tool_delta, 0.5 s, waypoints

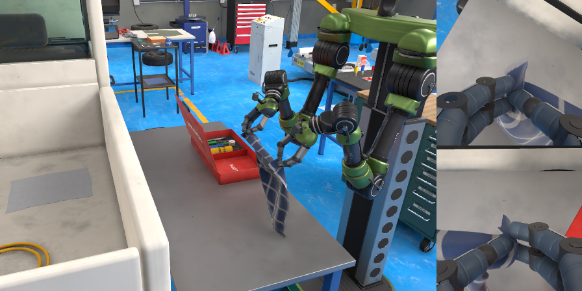R 124 564 1289, -63 73 -27, -43 -3 90, 0, tips 0 -4 141, 12 7 145, -12 7 145. L 215 562 1044, -57 80 -15, -57 -26 78, 0, tips 0 8 145, 12 -3 146, -12 -3 146. Base. Camera 1703, 1 44 90, 100 -2 0

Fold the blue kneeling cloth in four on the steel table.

R511502638496503497500t500517491i500484492m500485492 L528498635501514500500t500474484i500521488m500520489 B500500500
